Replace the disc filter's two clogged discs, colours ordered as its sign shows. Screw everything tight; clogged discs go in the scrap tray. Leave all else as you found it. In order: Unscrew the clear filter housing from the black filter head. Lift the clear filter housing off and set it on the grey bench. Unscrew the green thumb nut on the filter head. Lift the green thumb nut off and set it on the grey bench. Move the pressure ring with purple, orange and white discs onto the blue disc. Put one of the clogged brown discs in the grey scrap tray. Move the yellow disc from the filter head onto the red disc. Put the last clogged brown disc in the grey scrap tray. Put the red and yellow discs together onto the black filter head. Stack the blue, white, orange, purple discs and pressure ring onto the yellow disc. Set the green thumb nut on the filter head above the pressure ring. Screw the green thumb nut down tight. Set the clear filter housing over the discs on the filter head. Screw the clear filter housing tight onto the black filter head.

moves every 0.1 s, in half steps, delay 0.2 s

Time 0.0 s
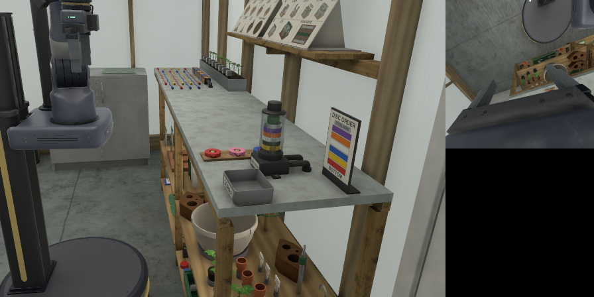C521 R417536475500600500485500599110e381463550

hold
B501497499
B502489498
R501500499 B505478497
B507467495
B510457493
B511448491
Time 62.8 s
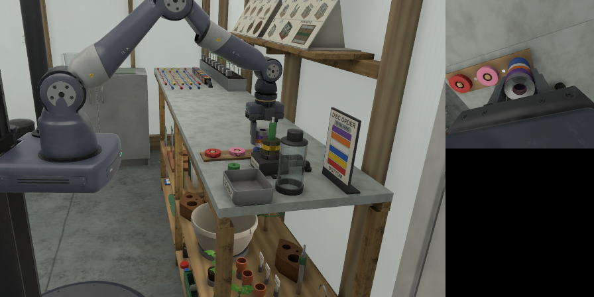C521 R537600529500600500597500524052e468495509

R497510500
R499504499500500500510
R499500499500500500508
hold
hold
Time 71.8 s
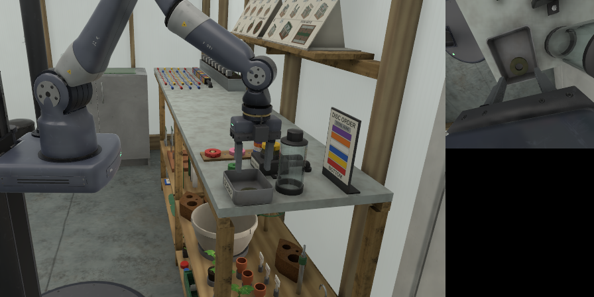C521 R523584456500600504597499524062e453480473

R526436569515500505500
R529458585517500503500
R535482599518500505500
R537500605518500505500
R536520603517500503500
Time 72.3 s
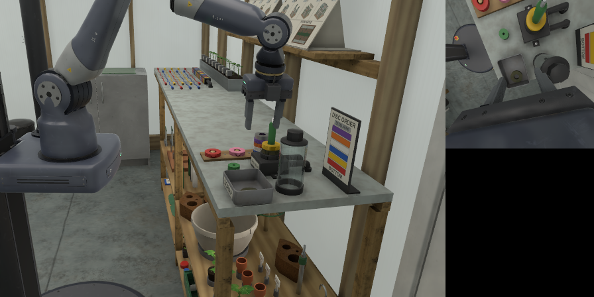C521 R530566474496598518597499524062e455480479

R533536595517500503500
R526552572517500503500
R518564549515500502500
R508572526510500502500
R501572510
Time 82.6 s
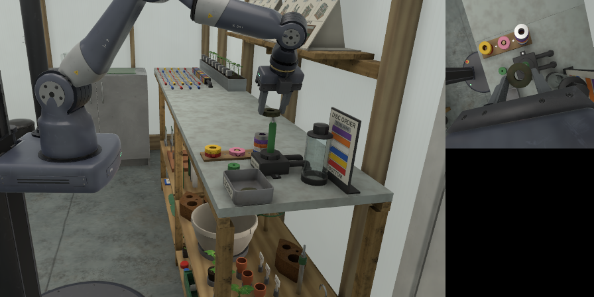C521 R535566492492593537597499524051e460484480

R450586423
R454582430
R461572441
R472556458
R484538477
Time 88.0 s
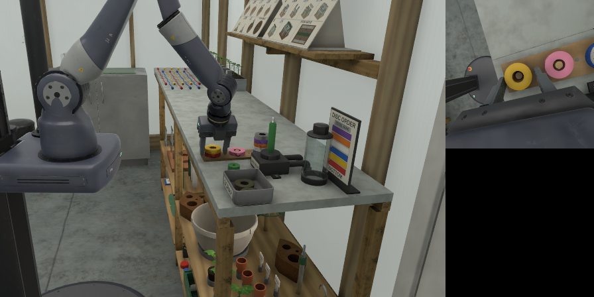C521 R498605521491593536597500524062e456481494

hold
hold
hold
hold
R499498499500500500493
R499498499500500500504
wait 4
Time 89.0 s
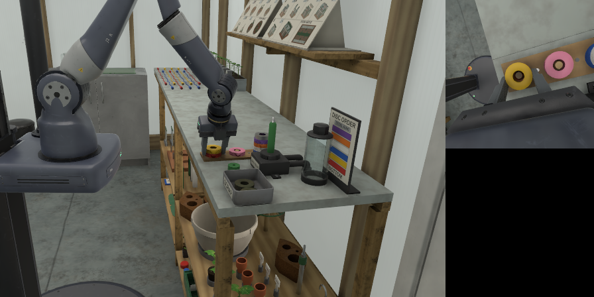C521 R498605521491593536597500525051e456481494

R500484500
R500464500
R501442499
R506426495
R517416489
R532414484
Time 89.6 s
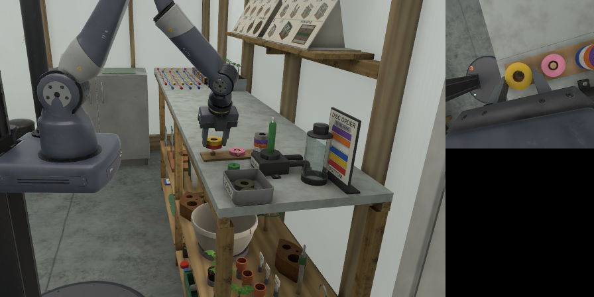C521 R499594520491593536597500525051e449475493

R545420478
R555426474
R563436468
R572444466
R575454463
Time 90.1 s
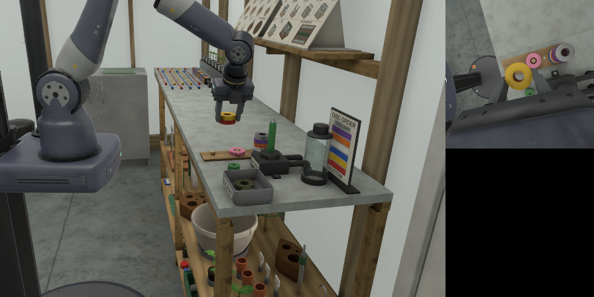C521 R512573514491593536597500525051e446473490

R578460463
R579466462501502499500
R575476463
R563486468
R549498476
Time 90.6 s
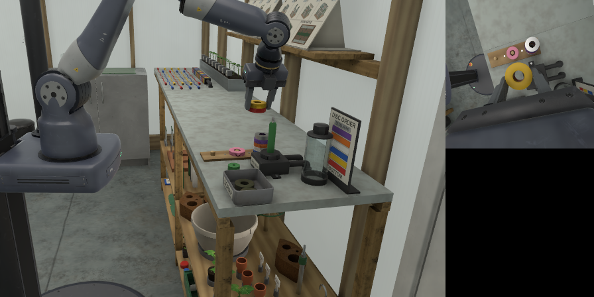C521 R533563504491593536597500524051e458482486

R532510484
R514518492
R504512496
hold
hold
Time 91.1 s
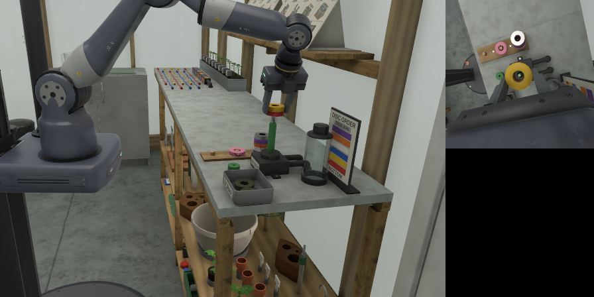C521 R541565500491593536597500524051e464488484

hold
hold
R497498500
R496498501
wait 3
R497510497
R496526496
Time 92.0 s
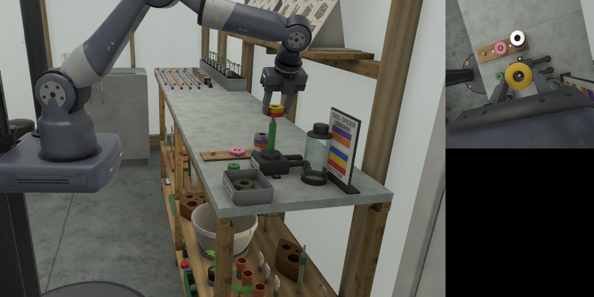C521 R541565500491593536597500524051e464488484

R497542497
R499554499
R497564500
R497570500
R499566499
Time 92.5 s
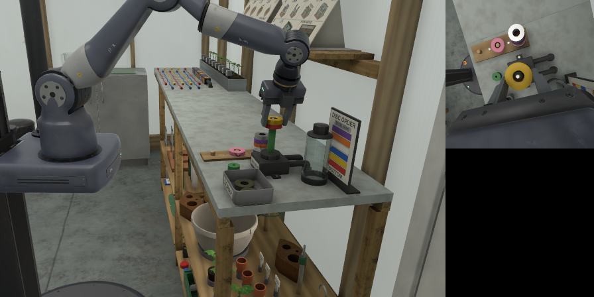C521 R540578500491593536597500524051e467491484

R499558499
R497544500
R497530500
R499516499
R499506499500500500511
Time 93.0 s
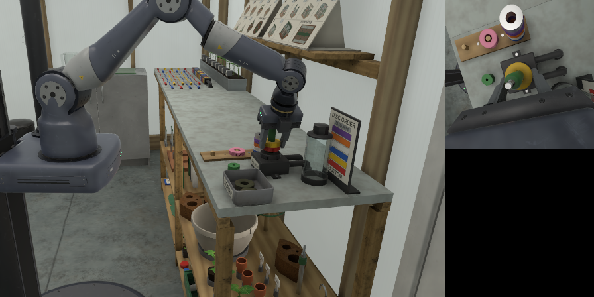C521 R540592500491593536597500524051e472496484

hold
hold
R497498500
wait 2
R497480500
R499460501
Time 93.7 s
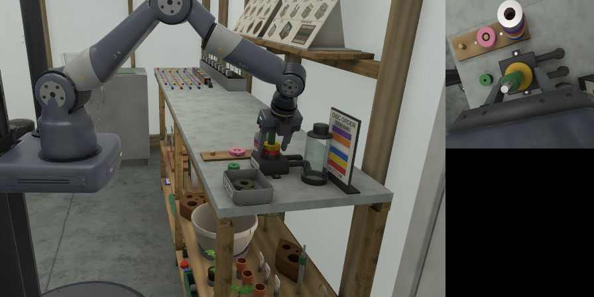C521 R540593500491593536597500524062e472497484

R498442504496498498500
R497438511492500497500
R493452528485500495500
R491474546479500495500
R489500570475500493500
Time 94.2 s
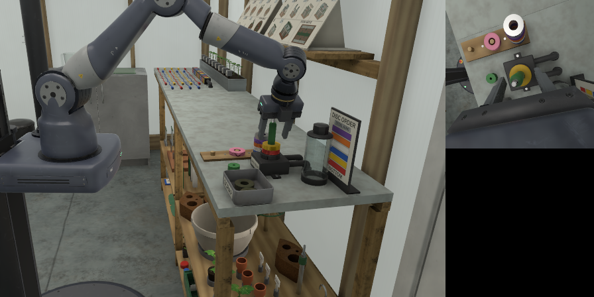C521 R540581502493594532597499524062e466490487

R485518587475500493500
R485530593475500493500
R487534583476500495500
R491530561479500495500
R493522537485500495500
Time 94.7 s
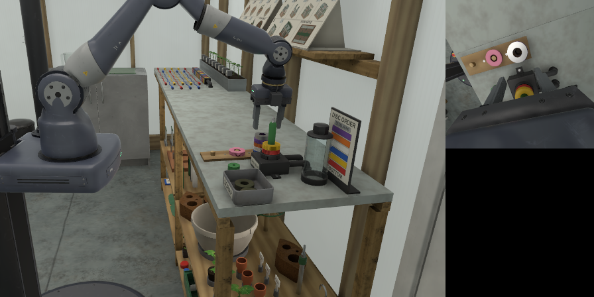C521 R538584523498599510597500524062e464489503

R495510515493500496500
hold
R499498499500500500500
hold
hold
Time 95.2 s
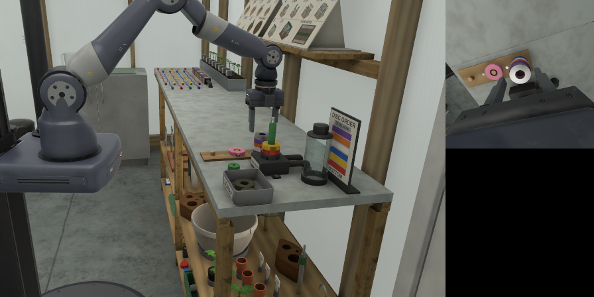C521 R537588530501600500597499524062e464491508

R497510497
R499524496
R499540496
R499548499
R499552499
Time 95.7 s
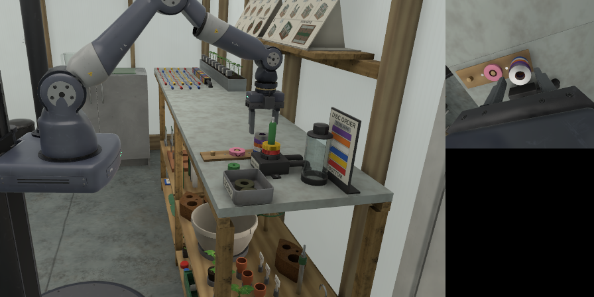C521 R537592530500600500597500524062e466493509

R499548499
R499536499
R497524500
R497510500
hold
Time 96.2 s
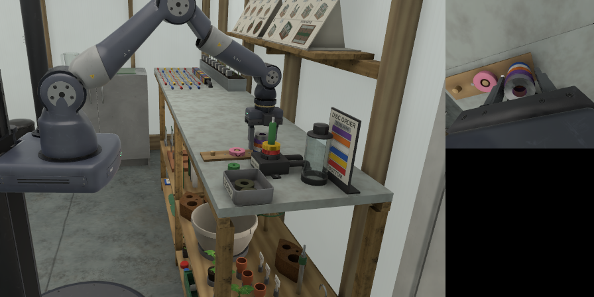C521 R537605530500600500597500524062e470498510

hold
R497498497500500500484
hold
hold
R499498499
hold
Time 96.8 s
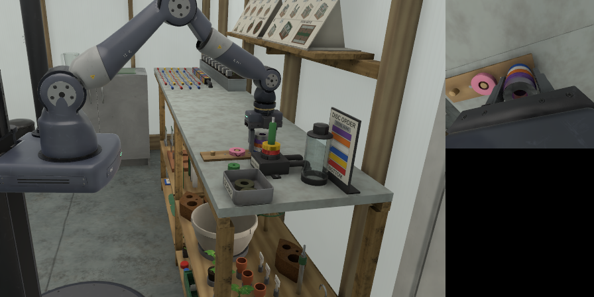C521 R537605530500600500597500524052e470498510

R499498499500500500492
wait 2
R499482499
R499464499
R499442496
R499424493
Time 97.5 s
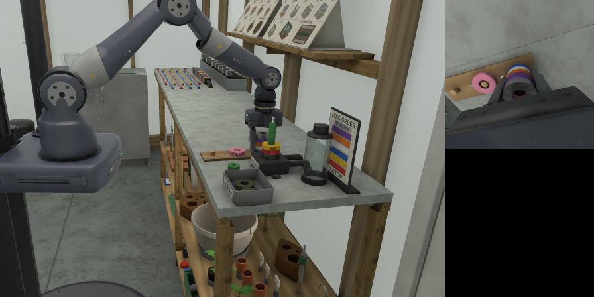C521 R537602530500600500597500524052e469497509

R499412484
R502408476
R504410463
R505416452
R505426441
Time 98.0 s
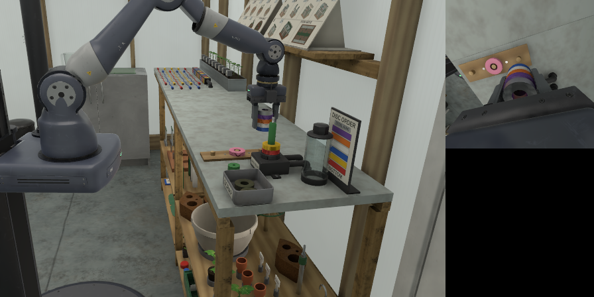C521 R538580525500600500597500524052e462488505

R505434429
R507446428
R507458431
R505478444
R503492456
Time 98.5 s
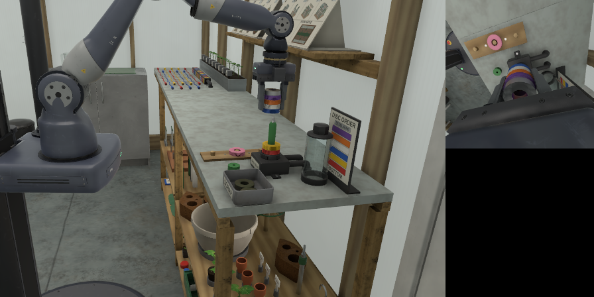C521 R539564507500600500597500524052e458483496

R501508472
R499516487
R499512496
hold
hold
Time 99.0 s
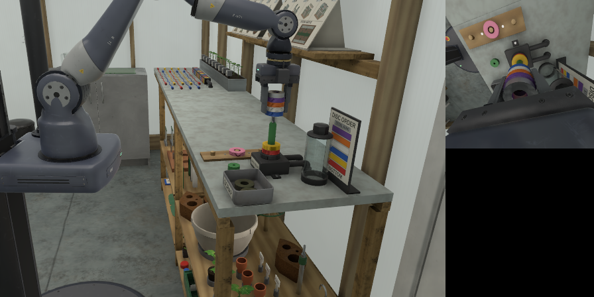C521 R540566501500600500597500524052e459483494

hold
R497512497
R496530496
R497548497
R497558500
R497562500
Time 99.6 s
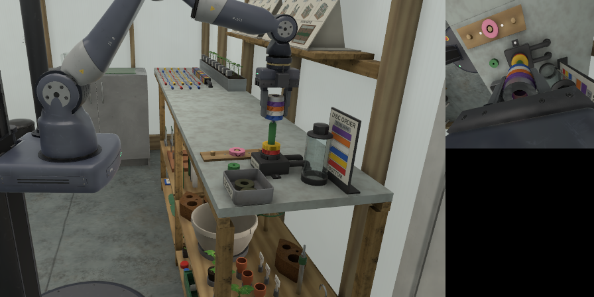C521 R540571500500600500597500524052e461484494

R497558500
R497546500
R499530499
R499514499
R497504500501500499510
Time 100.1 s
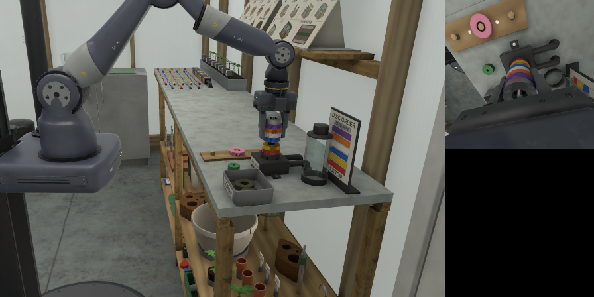C521 R540586501500600500597500524052e465489494

hold
hold
R499500499
hold
hold
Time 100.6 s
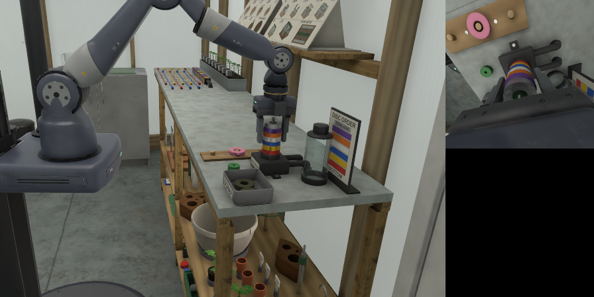C521 R540587501500600500597499524062e465489494

hold
R497480497
R499458499
R499432499
R497418500500496500486
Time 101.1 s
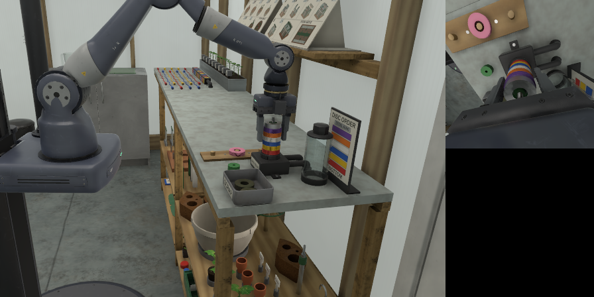C521 R540583500501600500597499524062e464487494

R493416498500480500500
R489426497499462501500
R479450495500436500500
R468476495500416500500
R455508490500408500500
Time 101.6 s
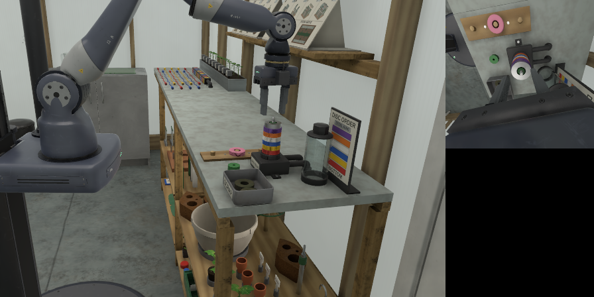C521 R538564500500600500586500551048e457481493

R445534488500404500500
R437560488500406500500
R431580488500406500500
R434594488500404500500
R445598488500404500500
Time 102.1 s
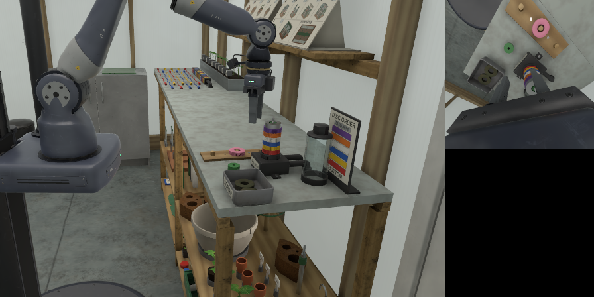C521 R523576498500600500516500599048e449476492

R461594493500406500500
R473586495500406500500
R486562497499420499500
R494542497499438499500
R497520500500466500500
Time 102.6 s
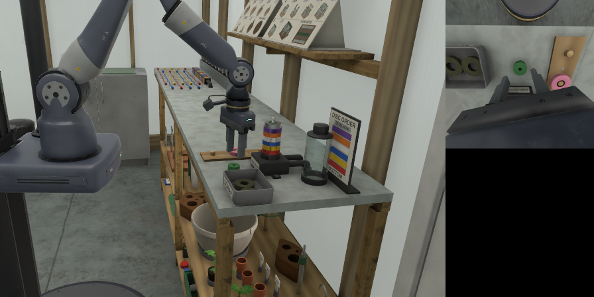C521 R514599496500600500437500578048e455480492

R500506500500488500500
hold
R499498499
R499500499
R497510500500502500500
R499520501
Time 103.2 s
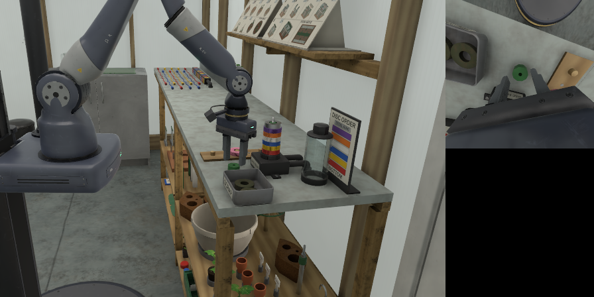C521 R514602496500600500426500567048e457481492

R499524501
R499522499
R499512499
hold
hold
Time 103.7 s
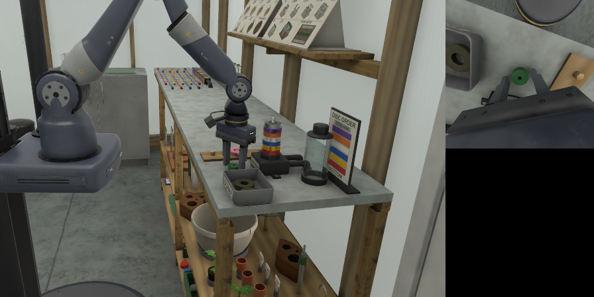C521 R514608496500600500426500568048e460484493

R497500500500500500460
R497500500500500500460
R499498499500500500460
R499498499500500500467
hold
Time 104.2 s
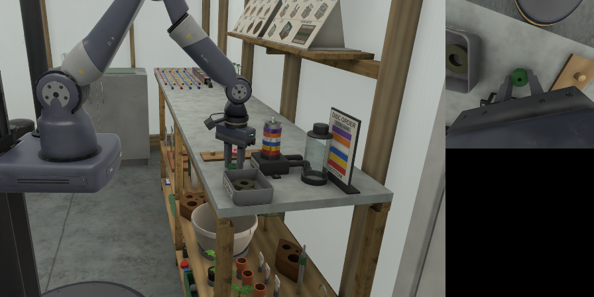C521 R514608496500600500426500568033e460484493

hold
R499480499500492500500
R500458500500476500500
R503432500500446500500
R506414500500418500500
R511398500500406500500
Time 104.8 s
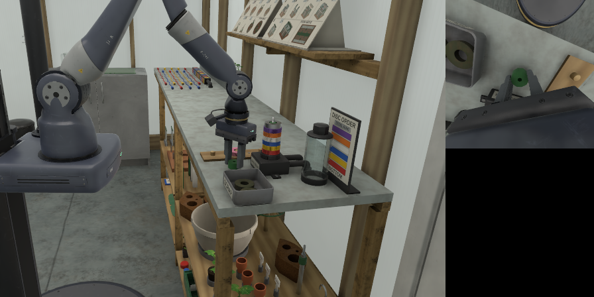C521 R514602496500600500418500557032e455480492

R520390504500402500500
R534394507500400500500
R548408507500400500500
R565426511500400500500
R573448511500400500500
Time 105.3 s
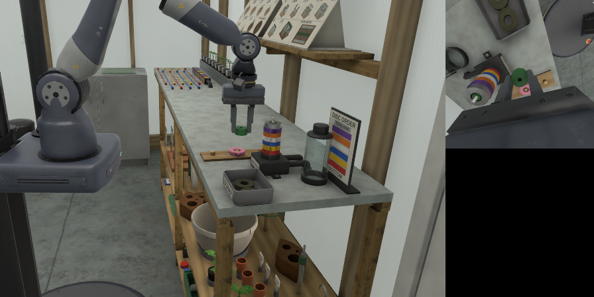C521 R520574497500600500404500471032e447474492

R572468513500400500500
R561482509500402500500
R542498507500414500500
R521512502501436499500
R506510500501464499500
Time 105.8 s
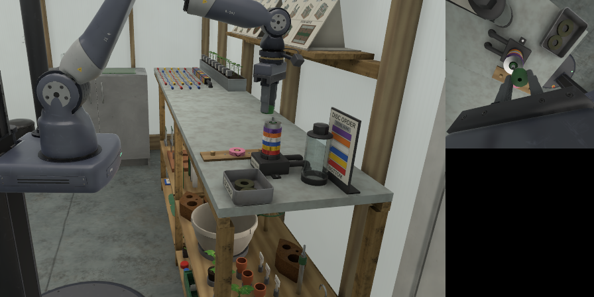C521 R538564500500600500464500407032e458482493

hold
R499498499
hold
R499500499
R499510499
R499522499
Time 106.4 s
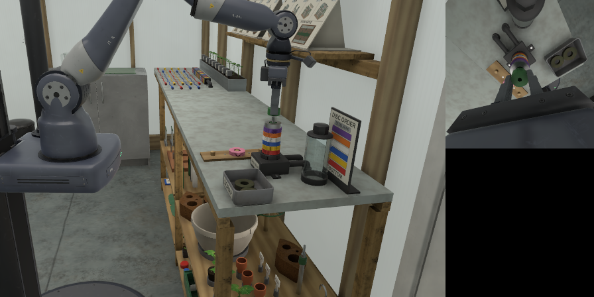C521 R540566500500600500486500401032e459483493

R499524499
R497520497
hold
R499504499
hold
